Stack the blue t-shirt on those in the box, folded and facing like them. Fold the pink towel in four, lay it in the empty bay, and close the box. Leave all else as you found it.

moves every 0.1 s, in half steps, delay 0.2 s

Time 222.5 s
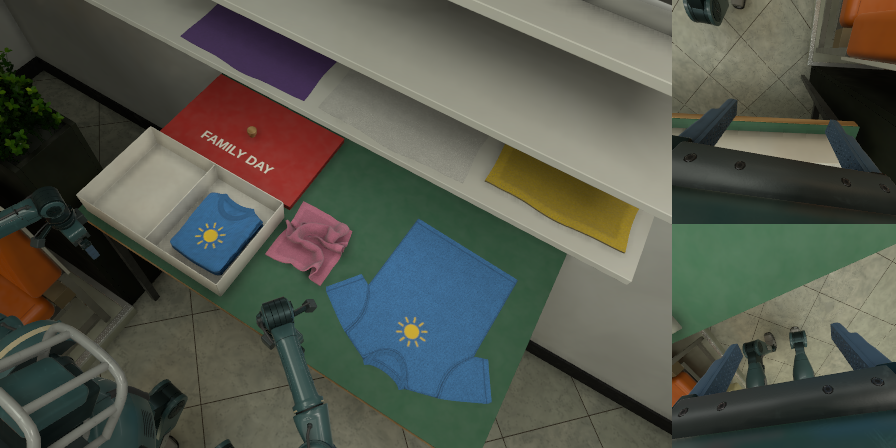C560 R484814341500600499574500433110e507768270 L341825414500600499426500567110e284769366

hold
B501499500
B502497501
B504494502
B506491502
B509488503
B511485504
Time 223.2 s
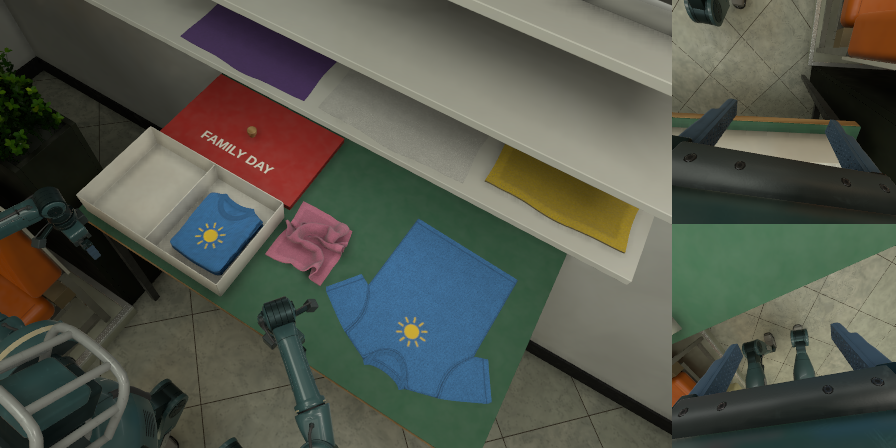C560 R485814341500600499574500433110e508768270 L342825414500600499426500567110e286769365

B513482505
B515480505
B517477506
B519475507
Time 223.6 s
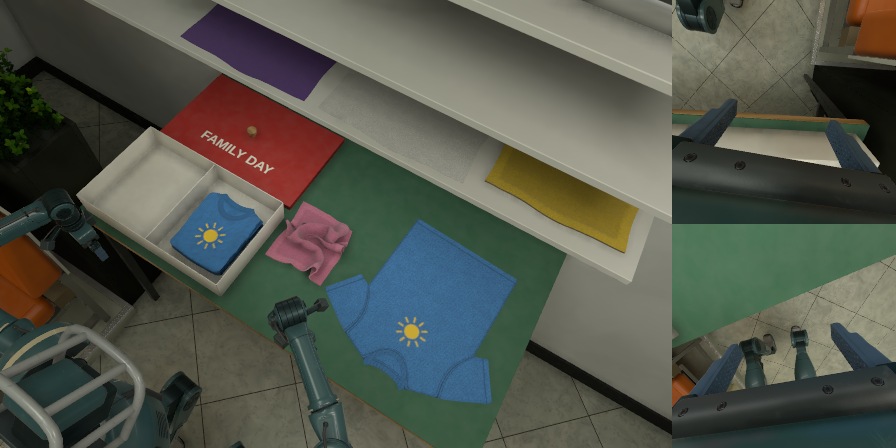C560 R492814342500600499575499434110e516768271 L348825413500600499425500566110e292769363

B520473507
B522471508
B524468508
B525466509
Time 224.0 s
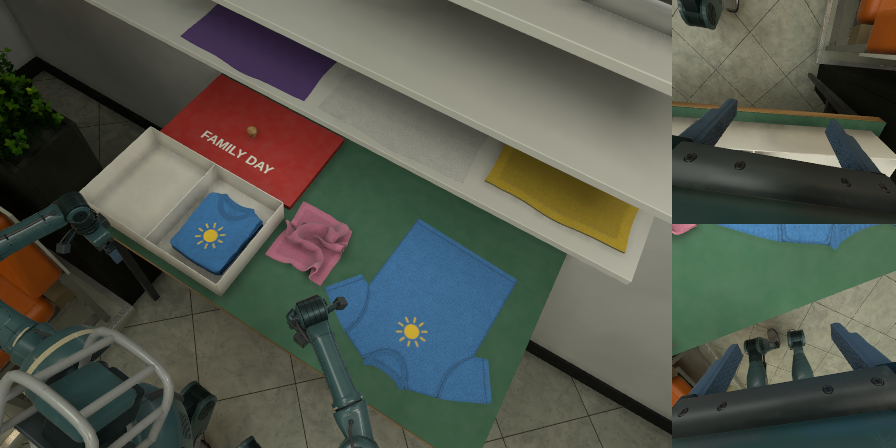C560 R504814342500600499576500435110e529768272 L359825411500600499424500565110e304769360

B525465509
B527464510
B528463510
B529462510
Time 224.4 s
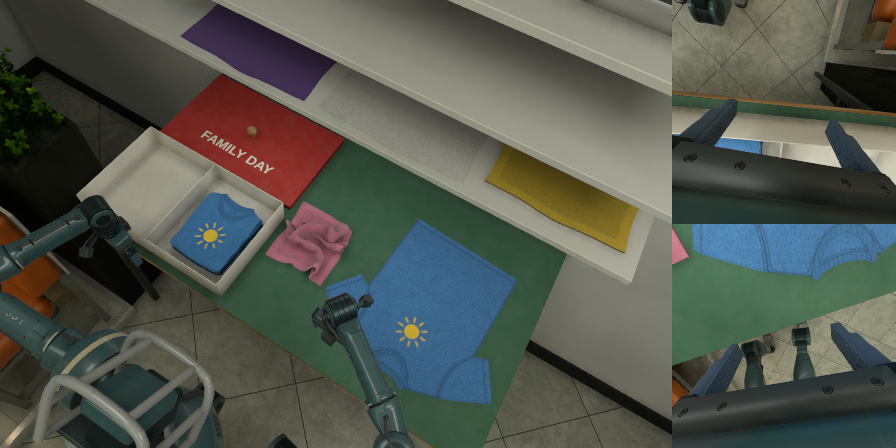C560 R520814344500600499578500437110e547768274 L373825408500600499422500563110e319769356

B529461510
B529460511
B529460511
B530460511
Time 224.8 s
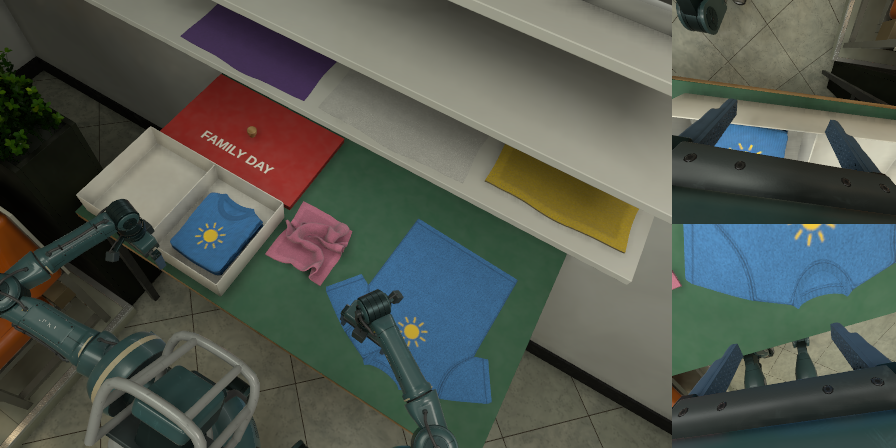C560 R538814346500600499580499440110e567768277 L389825406500600499420500561110e337769353

B530461510
B529461510
B529461511
B528462510
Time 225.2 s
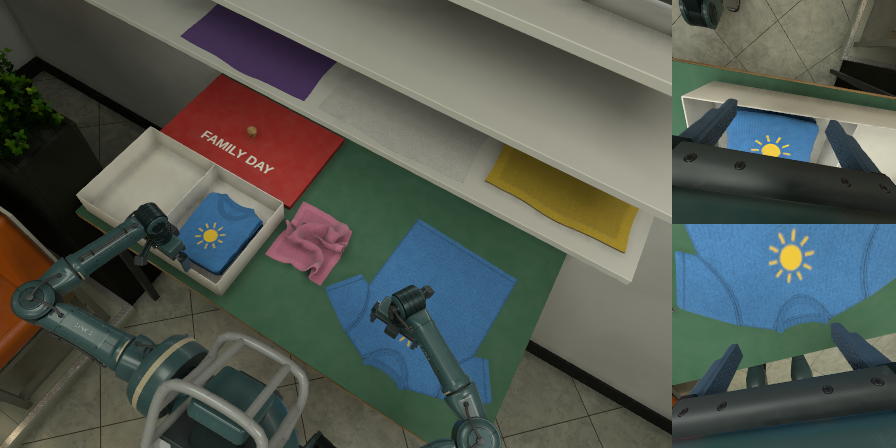C560 R557814349500600499582500442110e588768281 L406825404500600499419500558110e356769349

B527464510
B526465509
B525466509
B524468509
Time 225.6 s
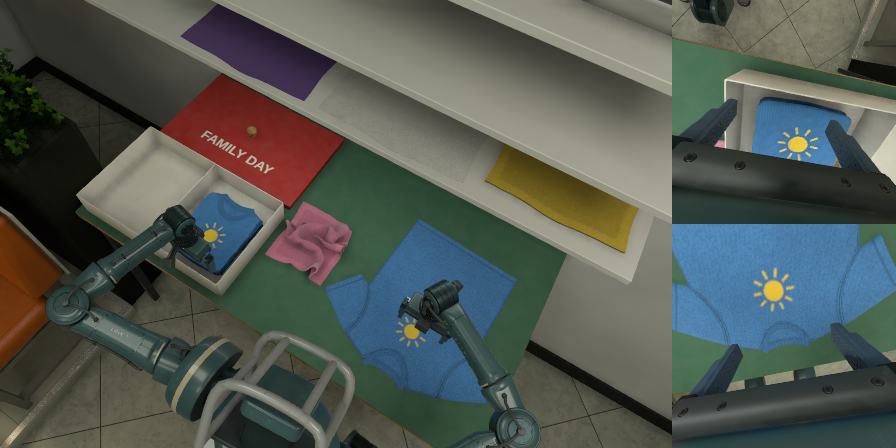C560 R576814352500600499583500445110e609768286 L423825403500600499417500555110e374769346

B523470508
B521471508
B520473507
B518476506
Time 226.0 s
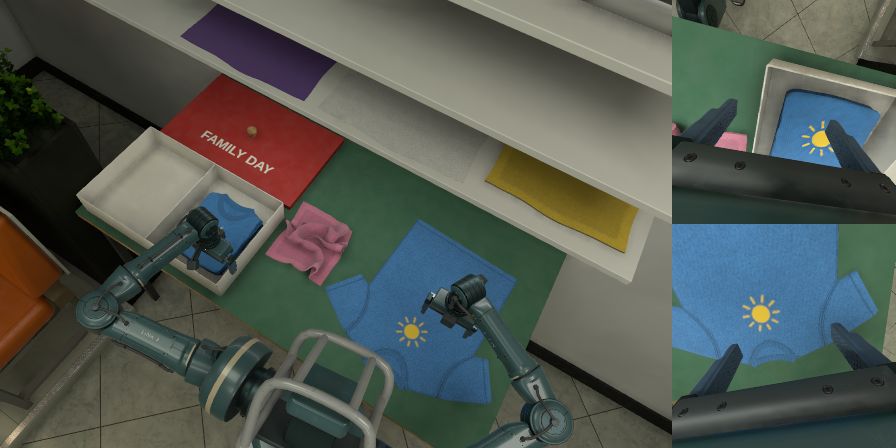C560 R591814356500600499585500447110e626768290 L437825402500600499415500553110e390769344

B516478506
B514481505
B512483504
B510486504
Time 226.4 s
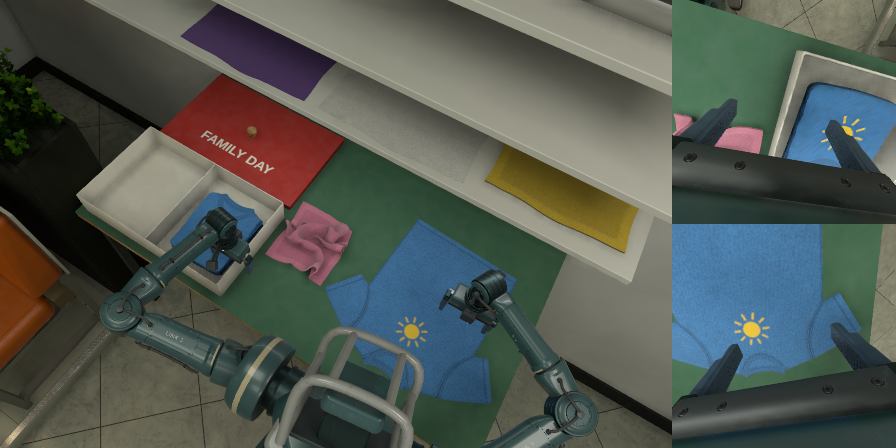C560 R603814359500600499586500449110e639768293 L448825402500600499414500552110e402769343

B508489503
B506493502
B504495501
hold
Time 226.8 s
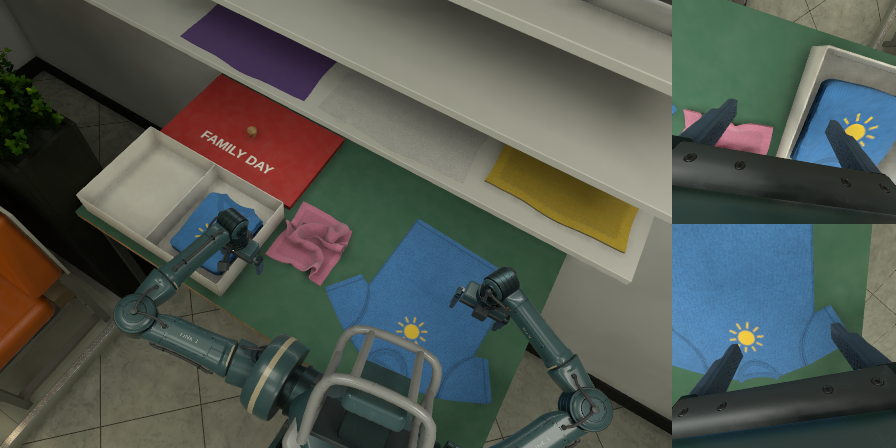C560 R609814360500600499586500450110e646768295 L454825402500600499414500551110e409769343

hold
hold
hold
hold
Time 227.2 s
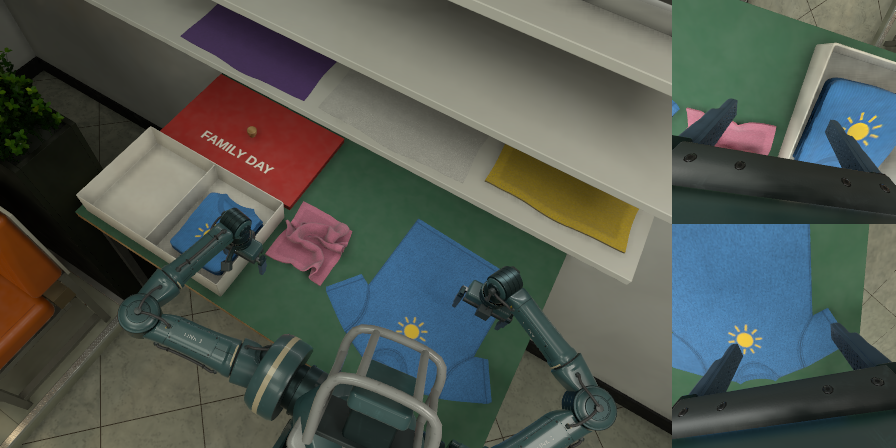C560 R611814361500600499587500450110e648768296 L455825402500600499414500550110e410769343

R505502509501500499500 L519500490
R512504519503500497493 L543500481500500500493
R519508529506502497500 L568500467500502500500
R525510537509504495494 L586502459500502500491
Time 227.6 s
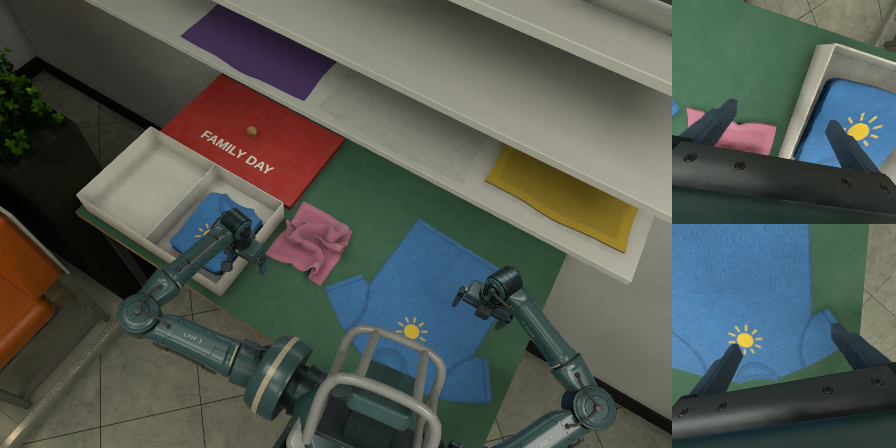C560 R611814361500600500586499450110e648768296 L457825401500600499414500550110e410769343

R526512542509502495500 L594502454500502500500
R526514542509502495495 L594502454499502499496
R526516542509502495500 L594502454499502499500
R526518542509502495496 L593502452499502499495
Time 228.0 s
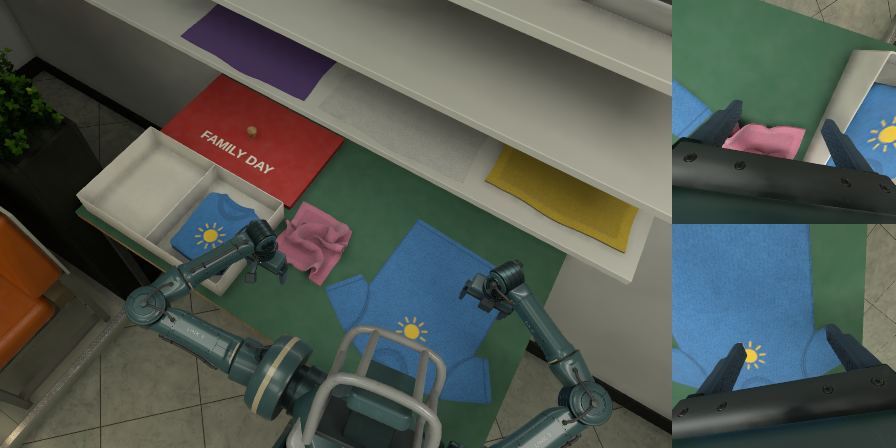C560 R616816369504600504586499449099e646769298 L474825393499600500414499551099e413774350

R526518542510502493500 L594502451499504499500
R525520540510502493496 L593502449500504500496
R523520539511502495500 L593504449e588556579
R523522539510502496496 L590504449499502499496e589530570
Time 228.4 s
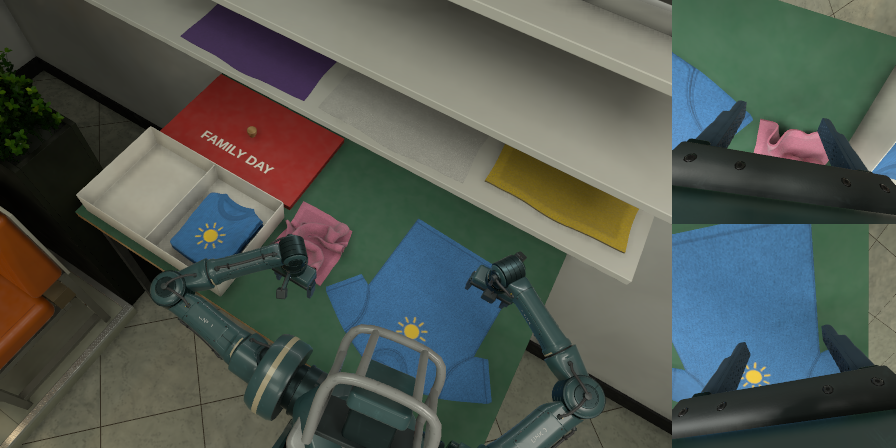C560 R621820378508599511585499447090e645771302 L493826383500600499415500553090e423787366

R525522537509502495500 L590504447e596508565
R525524537509504495495 L589504445499502499496e601490558
R522524537510504493500 L589504442e601474553
R522524537510502493496 L587506444499502499496e605466543
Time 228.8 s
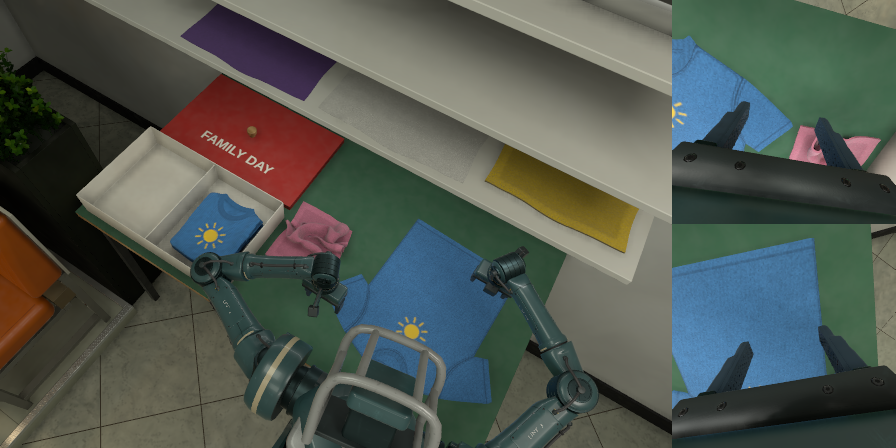C560 R626824386512598517584499446082e643773305 L513827372499600499416500555082e443795382

R522526534509502495500 L586508442e611476535
R522528534509502495496 L585510441499502499496e613476525
R522530534509502495500 L583516439e617484512
R521530536509502495497 L583522439500502500496
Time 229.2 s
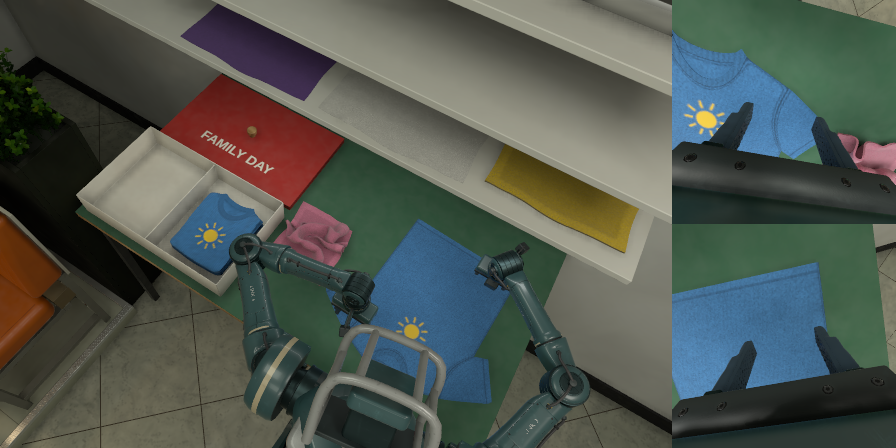C560 R631830394517596523583499444073e641776308 L532828360499600500417500556074e466789392

R519532531509502495500 L580530442499502499500
R519534531509500495496 L580536442499502499497
R518536530506500494500 L576540443
R516538529506502494497 L573546443499502499496
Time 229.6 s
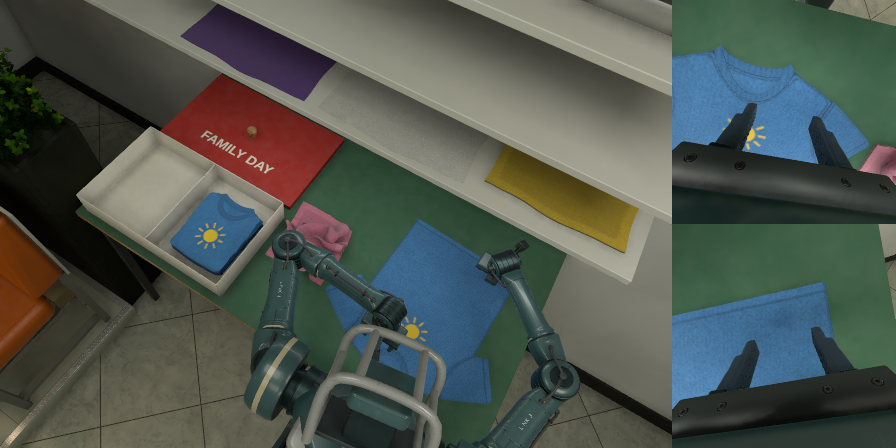C560 R636837401521593529582500443066e638780311 L550833347499600500418499557066e492788393

R515540527509502495500 L572550442
R515538527509502495500 L569550445
R514534523507502496500 L560544450500502497500
R511528520504500496497 L550538460
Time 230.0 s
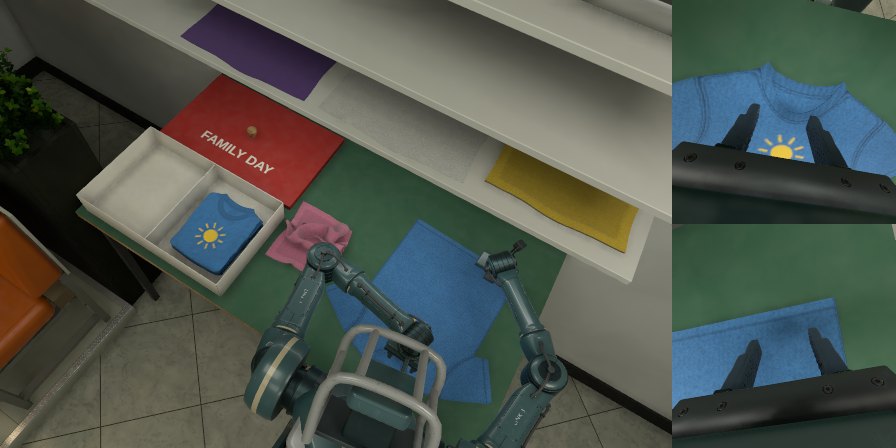C560 R639845408525591534582499442059e635785315 L566842335499600499418500558059e512794387

R507522513503500497500 L536528471
R505514509 L524520479500502500497
R504508504 L513510490
R501502501501500499500
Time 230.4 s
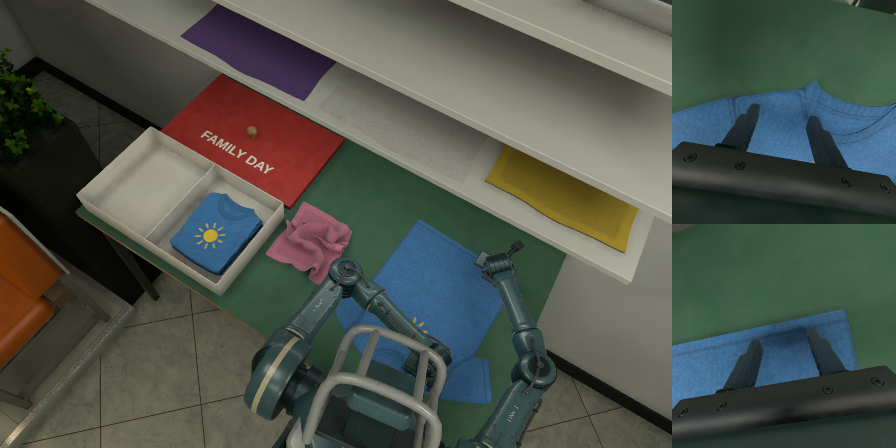C560 R642851412527589537581499442056e631789318 L577851326500600500419500559059e524799379

hold
hold
hold
hold
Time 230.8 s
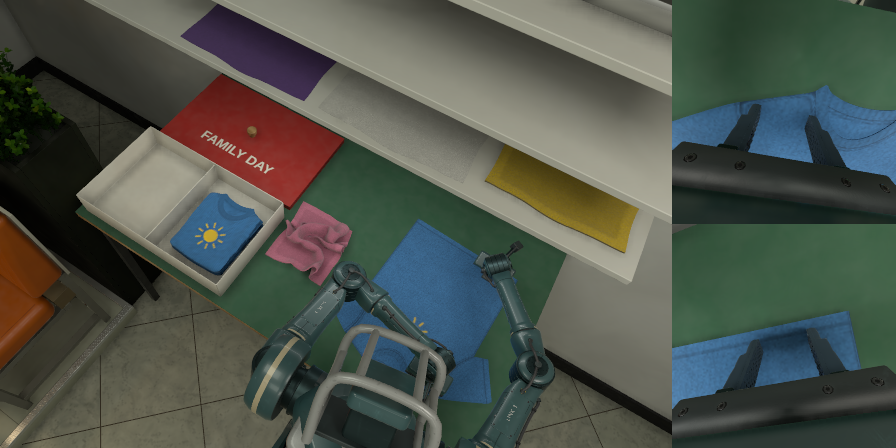C560 R642852413528588537581499442056e631790318 L579852325500600500419500559056e526800378

R500508500 L499506501
R500516500 L499514504
R499516501 L499516504
R499510501 L500512503
R499506499 L500508500
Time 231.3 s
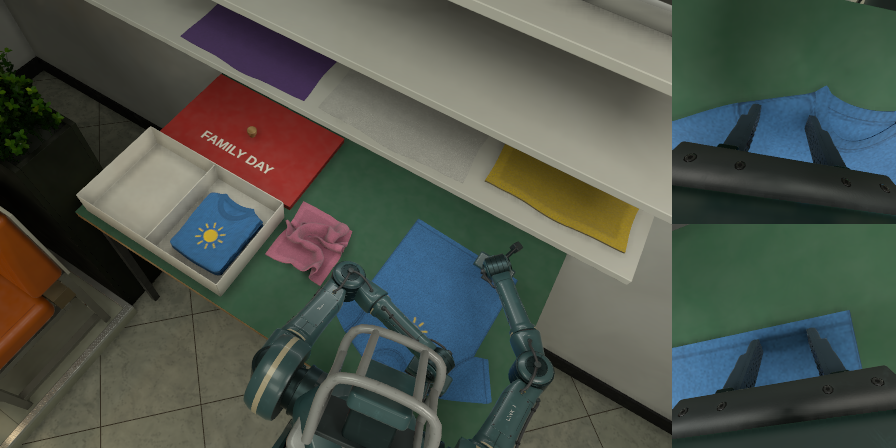C560 R642854412528589537581499442056e630790318 L578853325500600500419500559056e525800378

R499506499
L500502500
hold
hold
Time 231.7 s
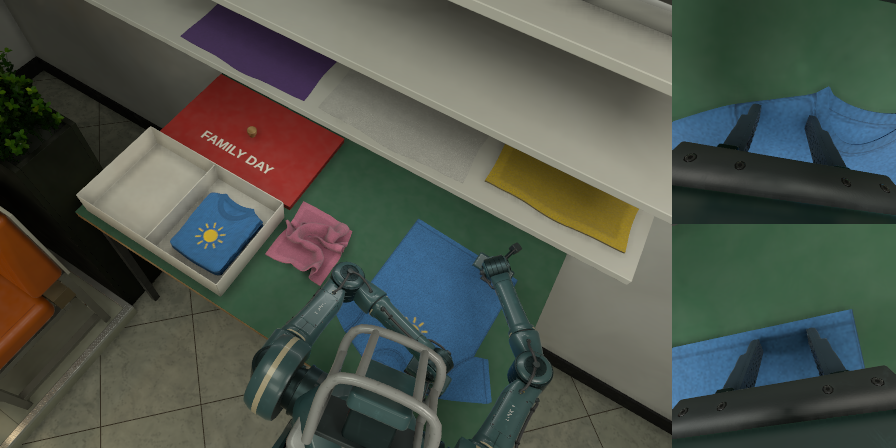C560 R642855413528588538581499442056e630791318 L578855326500600500419500559056e525801378

R500506500499500501492 L500502500500500500492
R500506500499500501490 L500504500500500500490
R499506499499500501490 L500504500499500499490
R499506499500500500495 L503504500499500499495e500496503
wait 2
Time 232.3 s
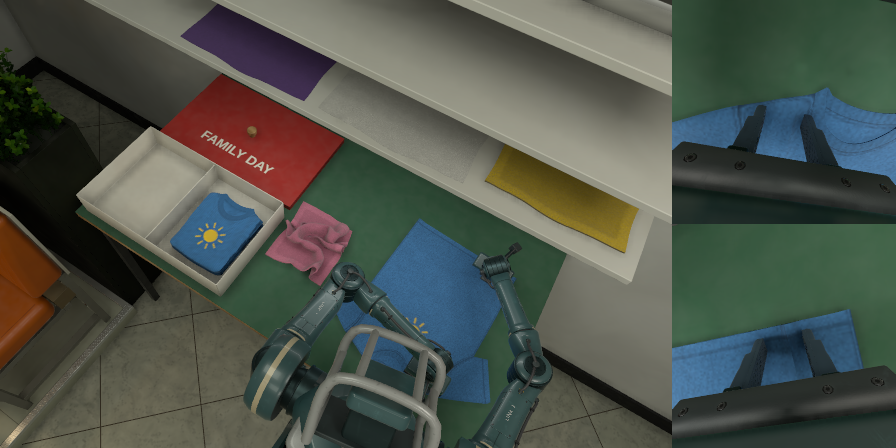C560 R642855413527588538581500442045e630791318 L578855326500600500419500559044e525801378

hold
R501506499499500501492 L500504500500500500492
hold
hold
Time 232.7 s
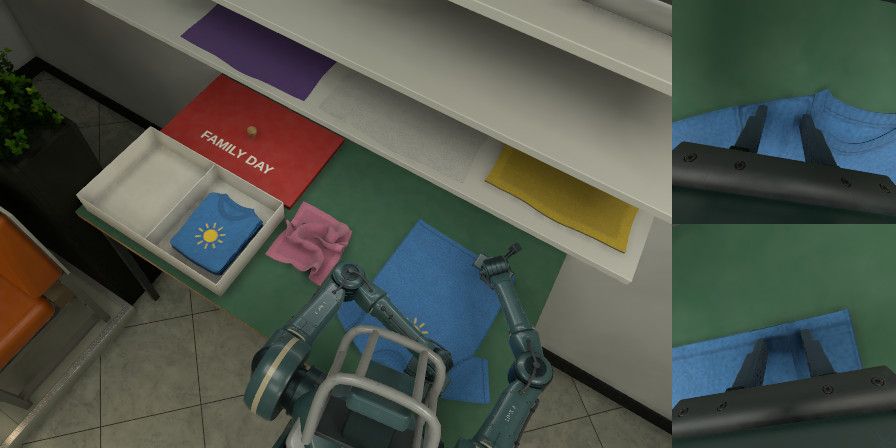C560 R642855413528588538581500442041e631791318 L578855326500600500419500559041e525800378

hold
R500506500497500500493 L503504500499498499493
hold
R500506500500500500500 L500504500
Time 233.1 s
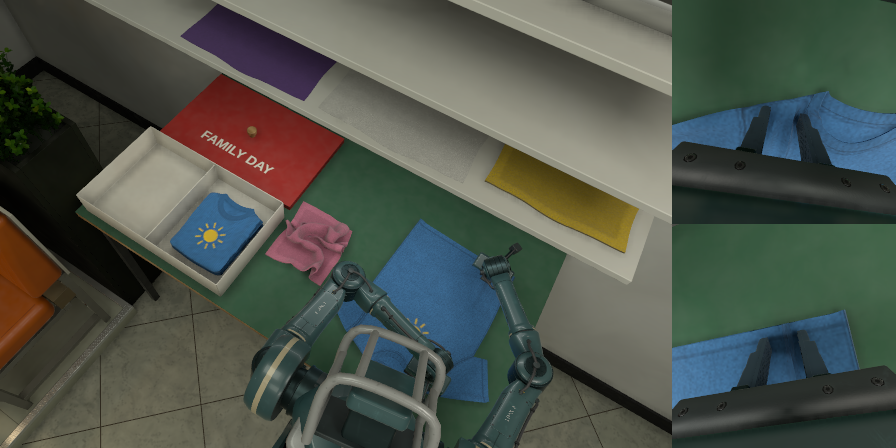C560 R642855413527588538581500442030e631791318 L578855326500600500419500559030e525800378

hold
R501506499500500500493 L500504500500500500492
hold
hold
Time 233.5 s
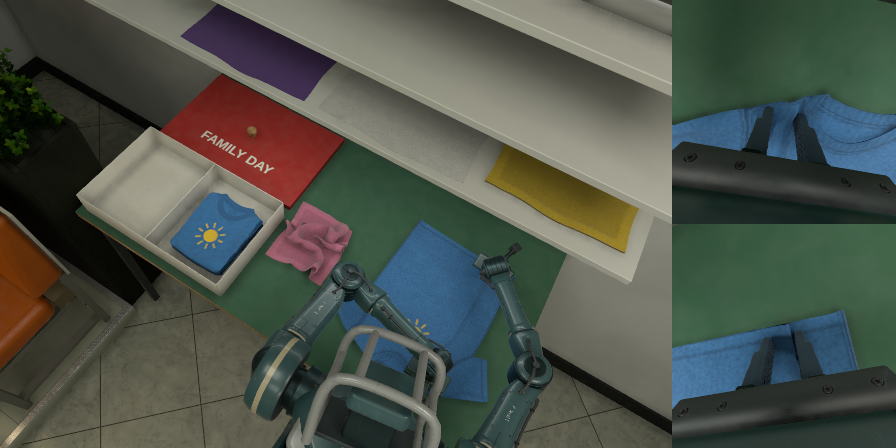C560 R642855413528588538581500442023e630791318 L578855326500600500419500559023e525800378

hold
R500506500499500501492 L503504500499500501493
hold
hold
hold
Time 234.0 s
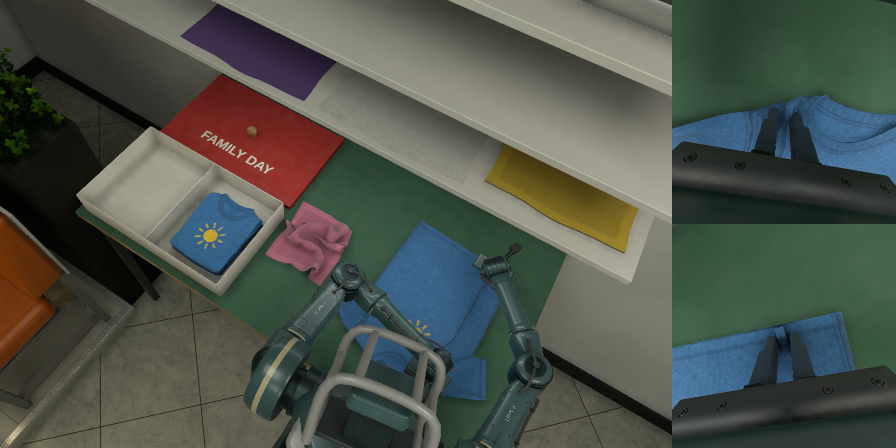C560 R642855413528588538581500442013e630791318 L578855326499600500419500559014e525800378

R500506500500500500495 L500504500499500499495
hold
hold
L500504500500500500500
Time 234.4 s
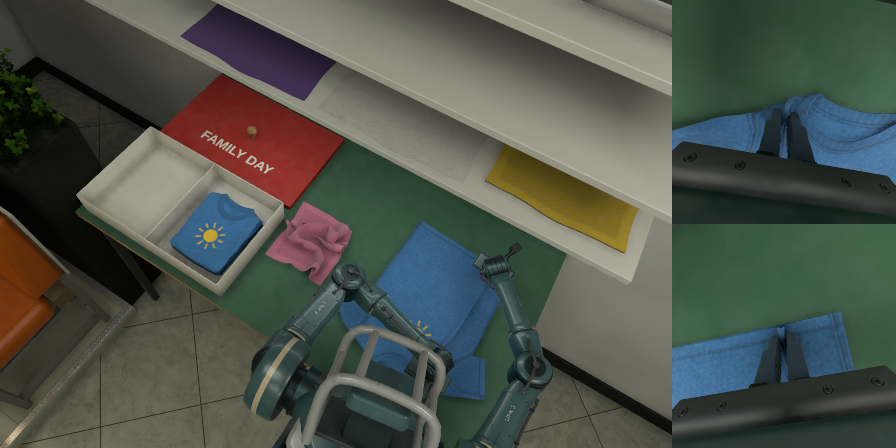C560 R642855413527588538581500442007e630791318 L578855326499600499419500559008e525800378

R501506499499500501495 L500504500500500500495
hold
hold
hold
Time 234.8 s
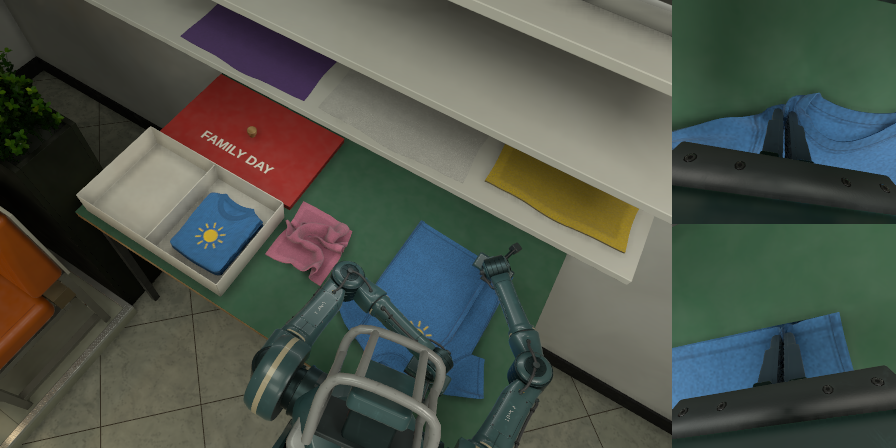C560 R642855413527588538581500442003e630791318 L578855326500600499419500559004e525800378

hold
hold
R500506500500500500512
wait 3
R501506499497502500516
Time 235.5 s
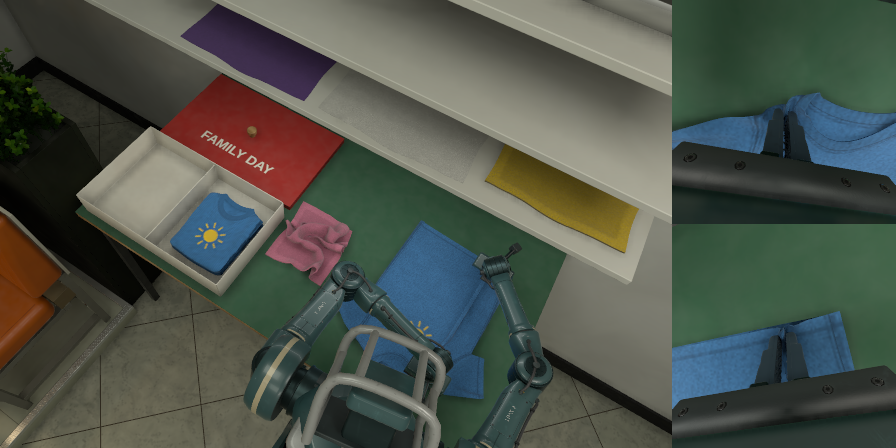C560 R642855413527588538581500442012e630791318 L578855326500600499419500559004e525800378

hold
R500506500500500500500
hold
R500506500500500500514
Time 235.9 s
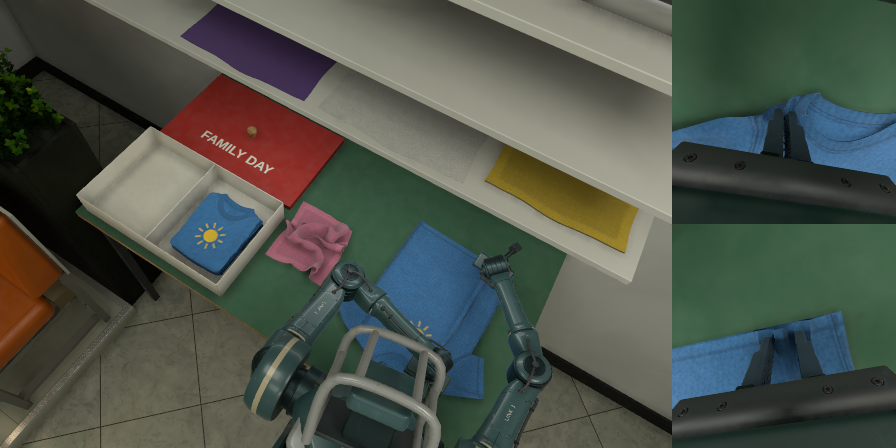C560 R642855413528589537581499441030e630791318 L578855326500600499419500559004e525800378

hold
hold
hold
R501506499499500501513
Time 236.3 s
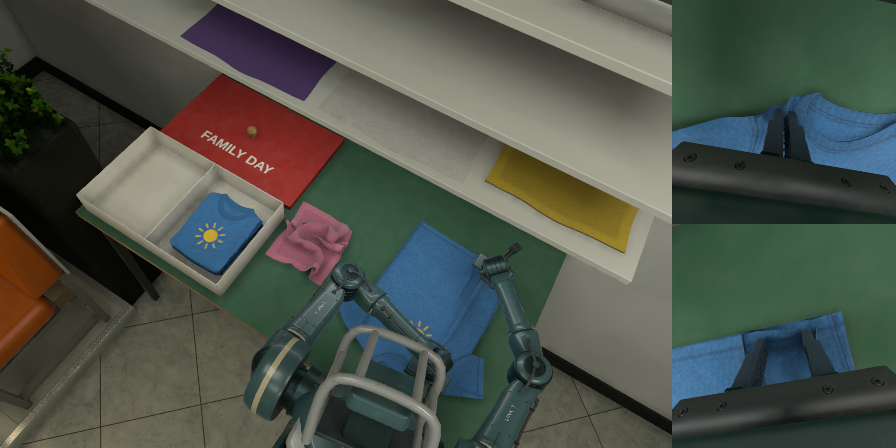C560 R642855413528588538581500441043e630791318 L578855326500600499419500559004e525800378

hold
hold
hold
R500500500
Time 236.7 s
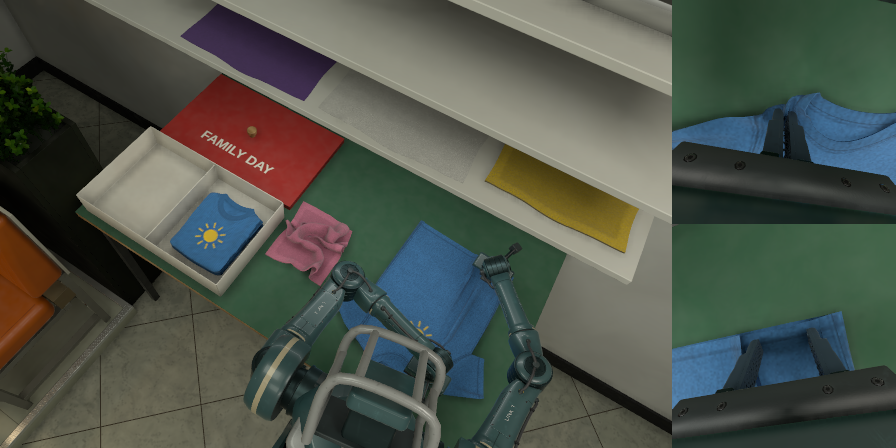C560 R642855413528588538581500441056e630791318 L578855326500600499419500559004e525800378

R500490500
R513480490501500501495
R537472475507500507500
R557482461507500510495
R564496455
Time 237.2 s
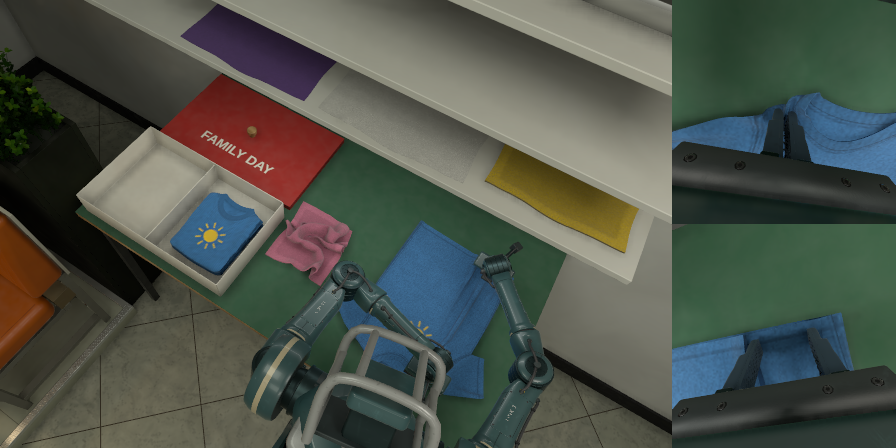C560 R643853412527589538581500441053e632790317 L578855326500600499419500559004e525800378

R553510460
R536516474
R520516486
hold
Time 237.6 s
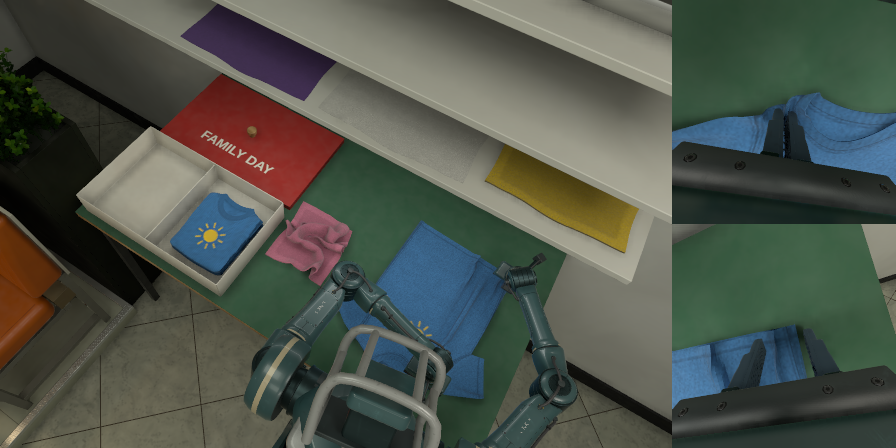C560 R655851403523588540581506441048e642789307 L578855326500600499419500559004e525800378

hold
hold
R494504506
R487508510
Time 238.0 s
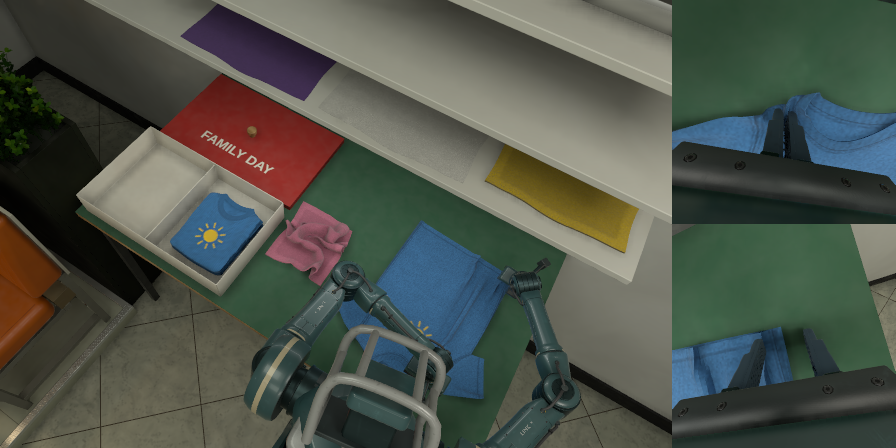C560 R657853402523589540581506441048e643790305 L578855326500600499419500559004e525800378

R489512508
R496512504
hold
R500504500
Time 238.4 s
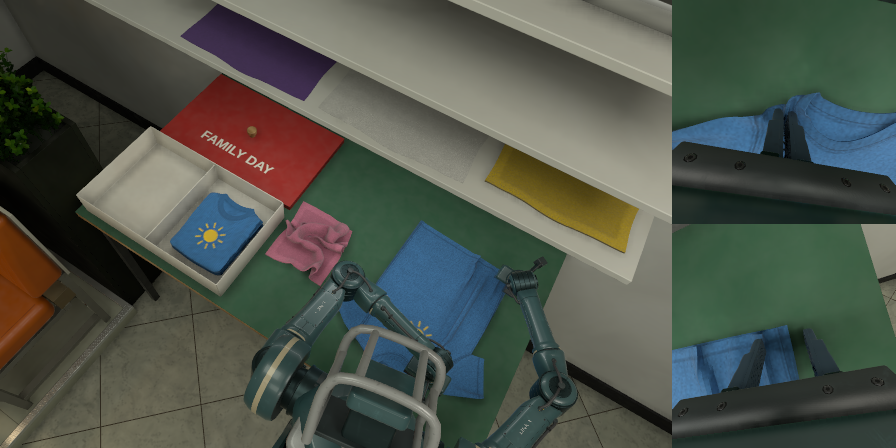C560 R655854403523589540581505441048e641791307 L578855326500600499419500559004e525800378

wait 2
R497504503500500500493
R494504503500500500486
R491504505
R491504505501500501488
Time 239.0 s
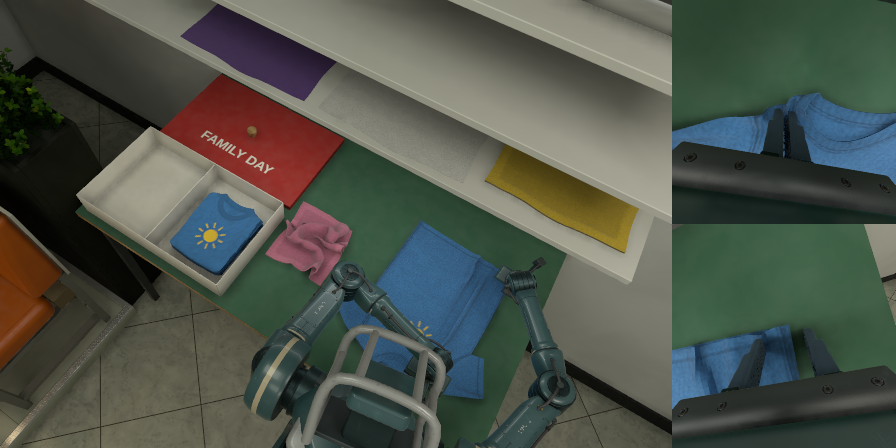C560 R655855403524588540581505441048e641791307 L578855326500600499419500559004e525800378

R493504507
R496504504500500500492
R491504505
R496504504497500500493
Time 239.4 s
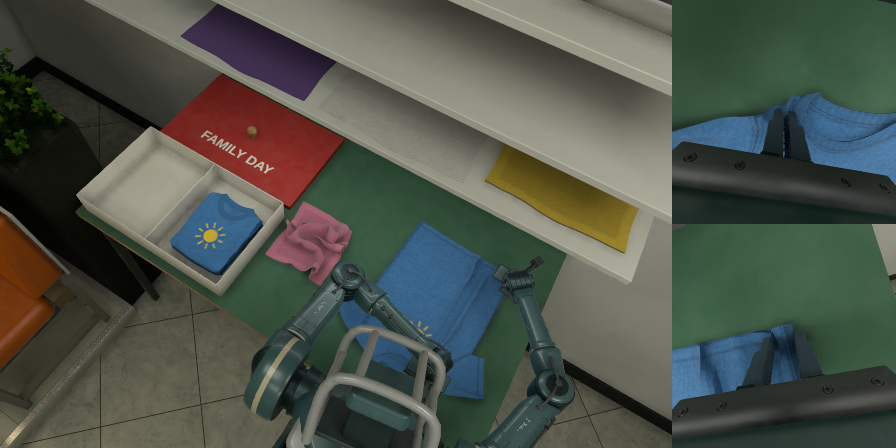C560 R654855404524588541581506441027e640792308 L578855326500600499419500559004e525800378

R493504504
R494504503500500500495
R491504505
R494504506
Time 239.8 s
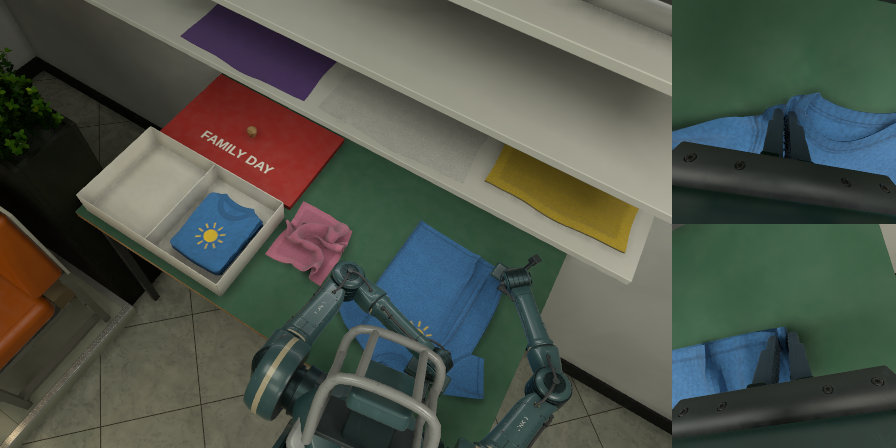C560 R652855405524588540581505441012e639792309 L578855326500600499419500559004e525800378

R494504506499500501495
R494506506
R496506504
hold
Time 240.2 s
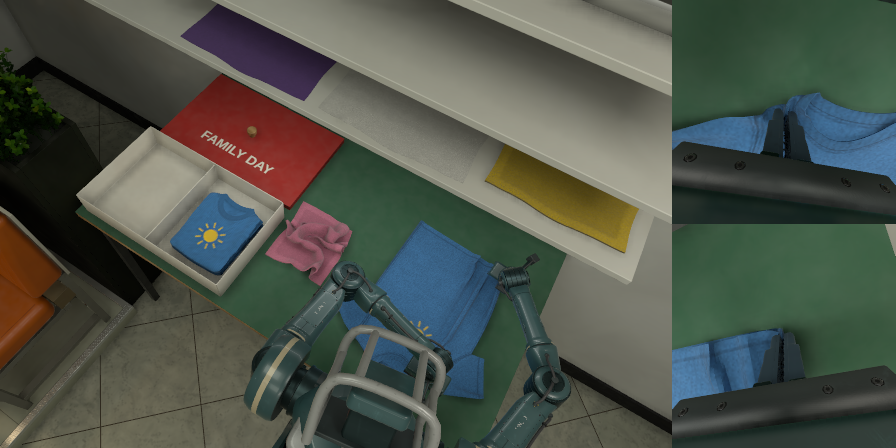C560 R651855406523588540581506441003e639792310 L578855326500600500419500559004e525800378

hold
hold
R496488504499498499500 L501488499
R496468504 L500470500
R499442504496500499500 L501448501
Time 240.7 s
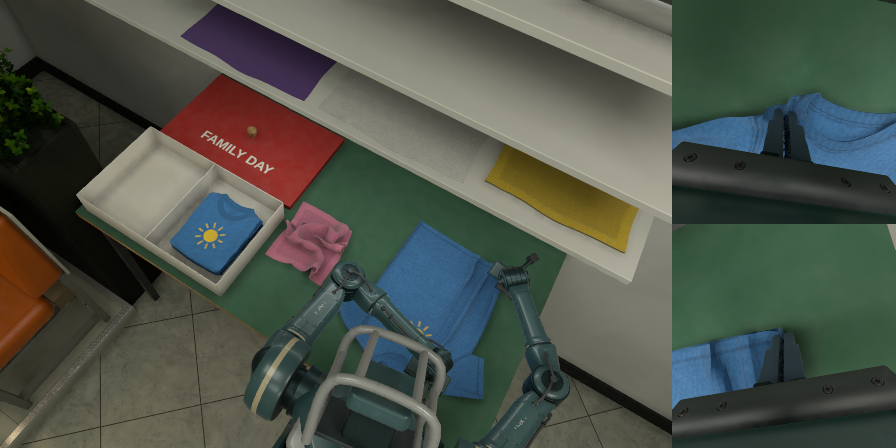C560 R651855406523589540581505441003e638792310 L578855326500600500419500559004e525800378

R503424500492502497500 L500434500
R501418499492504497500 L499426501500504500500
R501420496492508500500 L493428504500510500500
R506426486491516503500 L480432514500518500500
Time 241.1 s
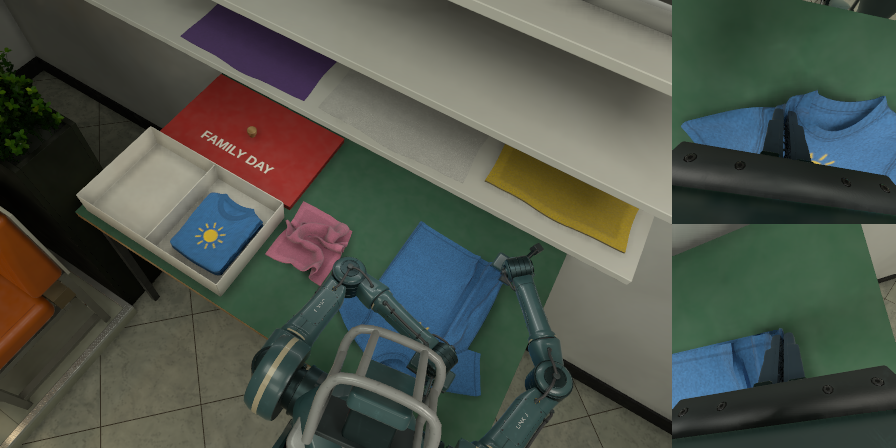C560 R651842407525590537581502441003e638786312 L578843326500600499419500559004e526796379

R508432473493524504500 L463438525500524500500e470460523
R511442465494528506500 L451448533500526500500e451448533
R511454462494524506500 L450458534501524501500
R506472475496514504500e507486490 L466474522501514501500e466470519
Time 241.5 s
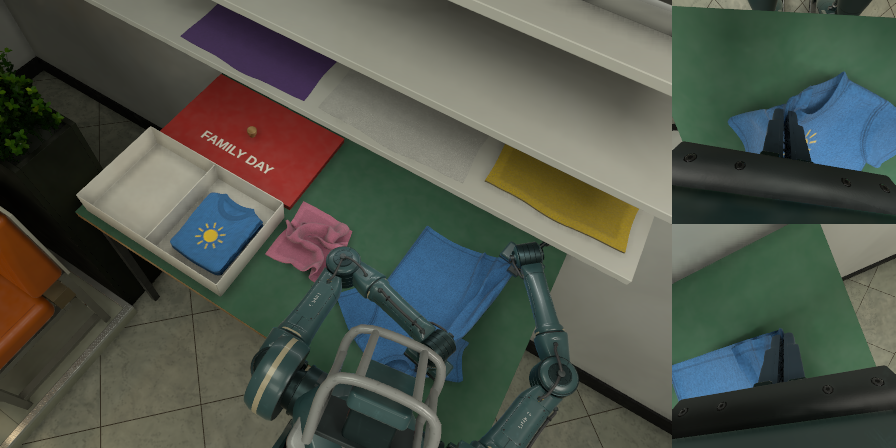C560 R652826403527592528572500431003e637777312 L573829330500600499429501570004e523788382

Re501494496
hold
R501500501
hold
